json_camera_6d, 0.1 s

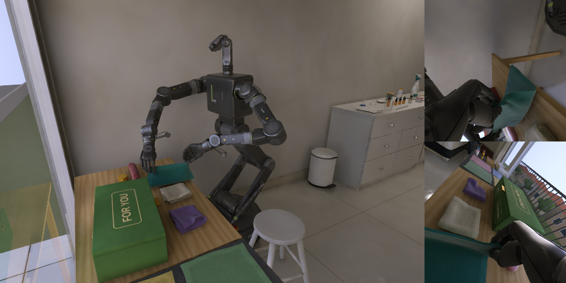R -317 155 1357, 3 95 31, 7 30 -95, 0, tips 16 42 123, 23 55 126, 3 52 124, -13 48 122, -27 51 109. L -139 114 1415, -71 70 -10, 37 24 -90, 0, tips 19 -44 122, 20 -60 126, 4 -50 122, -13 -50 121, -28 -53 110. Base. Camera 1419, -1 -94 -35
{"right": {"position": [-0.317, 0.155, 1.357], "rotation": [0.997, -0.055, 0.057, 0.071, 0.302, -0.951], "gripper": 0.000, "thumb": [0.016, 0.042, 0.123], "index": [0.023, 0.055, 0.126], "middle": [0.003, 0.052, 0.124], "ring": [-0.013, 0.048, 0.122], "little": [-0.027, 0.051, 0.109]}, "left": {"position": [-0.139, 0.114, 1.415], "rotation": [0.604, 0.669, 0.433, 0.371, 0.244, -0.896], "gripper": 0.000, "thumb": [0.019, -0.044, 0.122], "index": [0.020, -0.060, 0.126], "middle": [0.004, -0.050, 0.122], "ring": [-0.013, -0.050, 0.121], "little": [-0.028, -0.053, 0.110]}, "base": [0.000, 0.000, 0.000]}

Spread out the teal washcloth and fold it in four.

{"right": {"position": [-0.323, 0.155, 1.370], "rotation": [0.996, -0.069, 0.052, 0.070, 0.277, -0.958], "gripper": 0.000, "thumb": [0.019, 0.069, 0.110], "index": [0.020, 0.038, 0.118], "middle": [0.004, 0.046, 0.121], "ring": [-0.013, 0.049, 0.122], "little": [-0.027, 0.051, 0.109]}, "left": {"position": [-0.143, 0.116, 1.430], "rotation": [0.617, 0.674, 0.406, 0.369, 0.208, -0.906], "gripper": 0.000, "thumb": [0.019, -0.066, 0.110], "index": [0.020, -0.039, 0.118], "middle": [0.005, -0.048, 0.122], "ring": [-0.013, -0.050, 0.121], "little": [-0.028, -0.053, 0.110]}, "base": [0.000, 0.000, 0.000]}
